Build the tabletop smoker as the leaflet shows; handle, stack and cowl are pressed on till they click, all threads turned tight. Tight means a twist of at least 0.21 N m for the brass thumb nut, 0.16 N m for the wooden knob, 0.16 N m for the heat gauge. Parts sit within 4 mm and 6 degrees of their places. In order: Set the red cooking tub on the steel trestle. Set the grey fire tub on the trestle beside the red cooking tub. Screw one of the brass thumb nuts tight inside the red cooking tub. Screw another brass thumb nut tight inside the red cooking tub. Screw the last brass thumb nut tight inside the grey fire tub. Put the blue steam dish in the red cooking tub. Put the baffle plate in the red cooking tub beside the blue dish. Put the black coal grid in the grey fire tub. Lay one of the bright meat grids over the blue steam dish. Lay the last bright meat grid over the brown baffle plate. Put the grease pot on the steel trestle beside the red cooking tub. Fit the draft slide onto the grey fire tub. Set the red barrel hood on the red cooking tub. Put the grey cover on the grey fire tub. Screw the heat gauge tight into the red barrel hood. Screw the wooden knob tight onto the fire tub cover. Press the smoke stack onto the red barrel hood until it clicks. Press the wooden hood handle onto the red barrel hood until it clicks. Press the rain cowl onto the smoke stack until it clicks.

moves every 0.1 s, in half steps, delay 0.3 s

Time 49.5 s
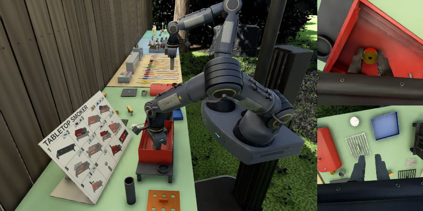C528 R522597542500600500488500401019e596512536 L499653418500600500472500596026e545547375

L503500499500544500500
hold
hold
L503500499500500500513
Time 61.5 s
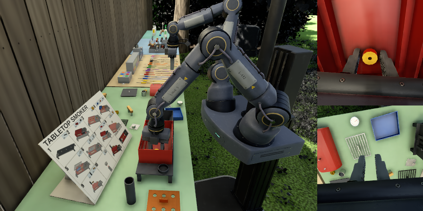C528 R522597542500600500488500401019e596513536 L499653418500600500599500488038e547533415

L503500499499382502500
L503500499500380500500
L503500499500380500500
L501498498500410500500
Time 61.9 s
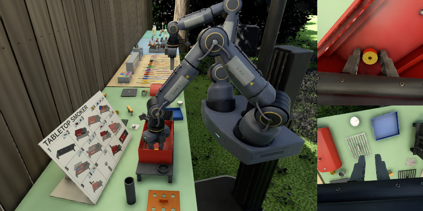C528 R522597542500600500488500401019e596513536 L499653418500600500571500571038e548534425

L501498498500458500500
hold
hold
hold
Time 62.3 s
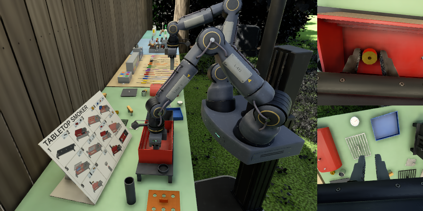C528 R522597542500600500488500401019e596513536 L499653418500600500503500600038e549537436

L503498499500500500483
hold
hold
hold
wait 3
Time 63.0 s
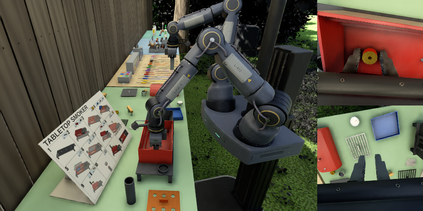C528 R522597542500600500488500401019e596513536 L499653418500600500502500600030e549537436

L502500501502500501493
L502500501500528500504
L503500499500576500500
L502500501502608501500
L502500501502618501500
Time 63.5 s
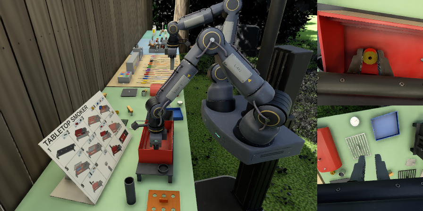C528 R522597542500600500488500401019e596513536 L499653418500600500505500600026e549537436

L502500501500620500500
L502500501501618498500
L502500501501618498500
L502500501501620498500e494496439
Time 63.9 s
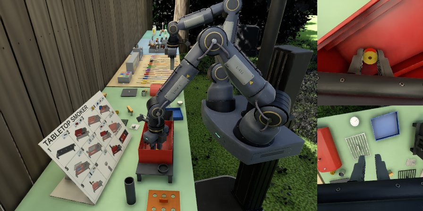C528 R522597542500600500488500401019e596513536 L499653418500600499575501567026e548534428

L502500501501620498500
L502500501501618498500
L502500501501620498500
L502500501501618498500
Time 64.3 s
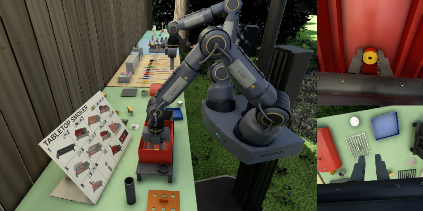C528 R522597542500600500488500401019e596512536 L499653418500600499599500484026e547533417

L503500499501620498500
L503500499501620498500
L503500499501620498500
L503500499501620498500
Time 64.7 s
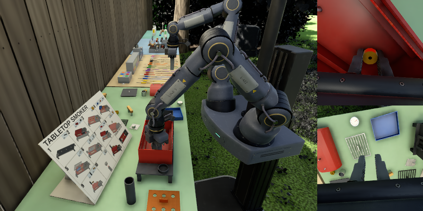C528 R522597542500600500488500401019e596512536 L499653418500600499539500408026e546534403

L503500499500618500500
L503500499500620500500
L503500499500620500500
L503500499500620500500
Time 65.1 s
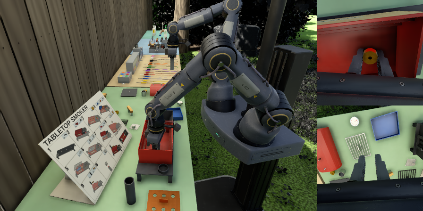C528 R522597542500600500488500401019e596512536 L499653418500600500452500412026e546537393

L503500499500620500500
L503500499498622499500
L503500499498622499500
L503500499500620500500
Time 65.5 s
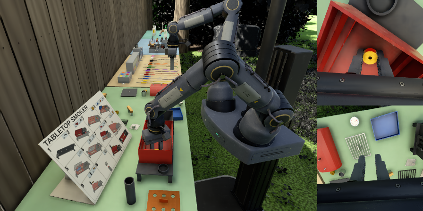C528 R522597542500600500488500401019e596512536 L499653418500600500404500471026e545540387

L503500499500620500500
L503500499500620500500
L503500499500622500500
L503500499500622500490
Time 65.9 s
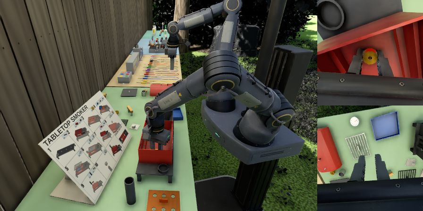C528 R522597542500600500488500401019e596512536 L499653418500600500418500557026e545544380

L503502499500622500490e497534470
L503502499498620499500
L503500499498594499500
L503500499500548500490
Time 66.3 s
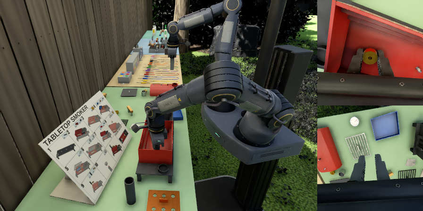C528 R522597542500600500488500401019e596512536 L499654418500600500505500600027e545551371

L502500501500512500490
hold
hold
hold
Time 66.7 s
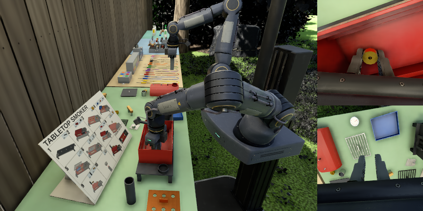C528 R522597542500600500488500401019e596512536 L499654418500600500546500589027e545554369

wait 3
L503500499500524500500
L503500499500544500500
L503500499500532500500
L502500501500512500500
L502500501500502500504
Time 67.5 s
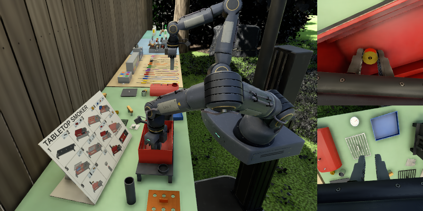C528 R522597542500600500488500401019e596512536 L499654418500600500556500583027e545554369

hold
hold
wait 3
L502500501500500500513
hold
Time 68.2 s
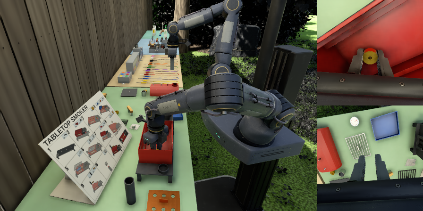C528 R522597542500600500488500401019e596512536 L499654418500600500564500577026e544555368

hold
hold
R494504499500496500529 L503494499500492500500
R479514497500488500500 L503486499500480500500
R453530493500476500500 L501468498499460502500
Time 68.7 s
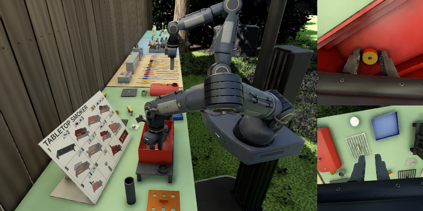C528 R522597542500600500488500401019e596512536 L499654418500600500564500577038e544555368

R425550489500462500500 L500448500500434500500
R404562485500452500500 L501432498500414500500
R394568484500446500500 L505426496500402500500e532448512
R387572482500442500500 L513426489500396500500e541446510
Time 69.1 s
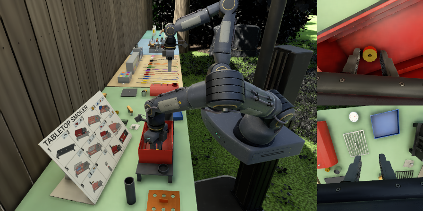C528 R516600541500600500498500400041e589512537 L499650418500600500550500587039e546552369

R387572482499442502500 L524434479500396500500e548444505
R387572482501444503500 L537440469500398500500
R386572481501442503500 L549446457500396500500
R386572481501442503500 L558454446500396500500
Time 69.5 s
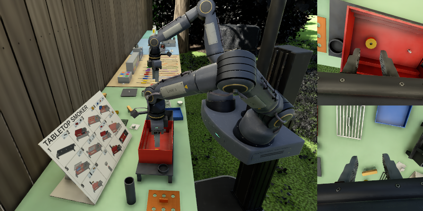C528 R493615538501600500536499407048e560516537 L500635417500600500482500598039e553541372

R386572484501442503500 L564460438500398500500
R386572484499442502500 L572462433500396500500
R385572483499442502500 L577464429501396498500
R389572483501444503500 L578464427501396498500
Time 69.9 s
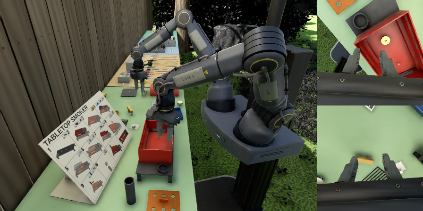C528 R468631535501600500572499430048e534529536 L509624408500600500418500558039e568528372

R400570485501450503500 L578466427500398500500
R421564488501460503500 L579466426500396500500
R459550494501478503500 L578466427501398498500
R484532500 L581464425499396497500
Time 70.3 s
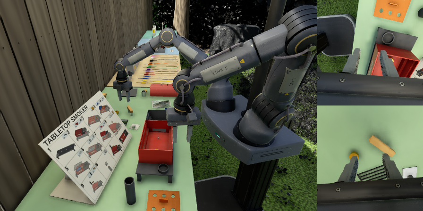C528 R441649531501600500596499471048e509560532 L527615391499600500403500474039e596516375

R497512501 L580466427498398499500
L577468429500400500500
L578466427501398498500
L574466430501402498500
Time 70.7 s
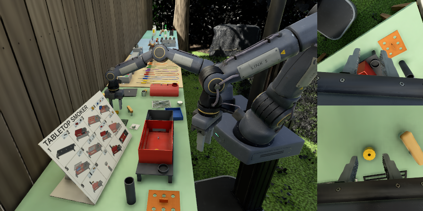C528 R433659529501600500599499485048e505570530 L541608377500600500442500418039e611513381

L570468432498406499500
L560474445498422499500
L543482463500446500500
L524490479500470500500
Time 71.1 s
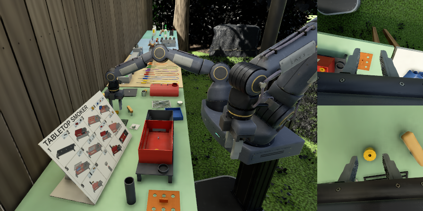C528 R433659529500600500599500485048e505571530 L558601362500600500514500401039e624511390

hold
hold
hold
hold
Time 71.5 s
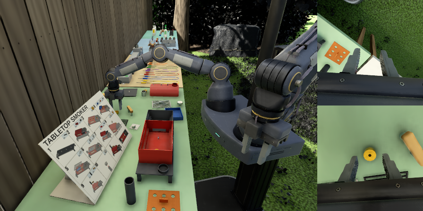C528 R433659529500600500599500485048e505570530 L567597353500600500554500416039e627511395

hold
R502498501
hold
R502498501
hold
R502498501
R502500501
R503514499
R503530499
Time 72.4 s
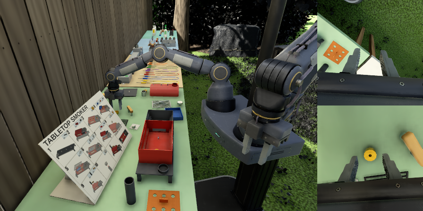C528 R432659530500600500599500485048e505571530 L567597353500600500555500416039e627511395

R502536501
R502532501
R502520501500498500500
hold
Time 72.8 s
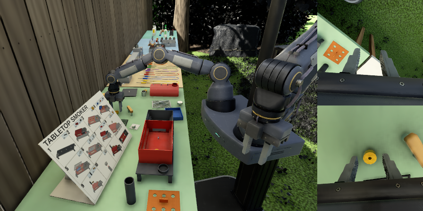C528 R432665530500600500599500485048e504574530 L567597353500600500555500416039e627511395

hold
R501498498500500500468
R501498498
hold
hold
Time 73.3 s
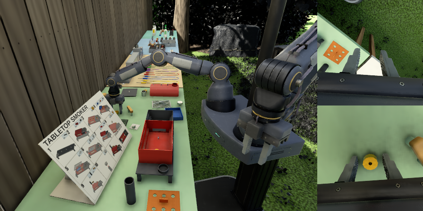C528 R432667530500600500599500486048e504576530 L567597353500600500555500416039e627511395

hold
hold
R503496499
R503486499
